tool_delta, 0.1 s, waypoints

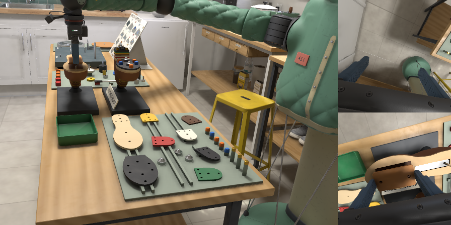R -326 302 1195, -1 100 1, -30 -1 95, 85. L 415 149 461, 0 100 0, -45 0 89, 110. Base. Camera 1306, 3 39 92, 100 -7 0

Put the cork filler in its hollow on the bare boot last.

R500500514500500500493 L500499500500500500500 B500500500
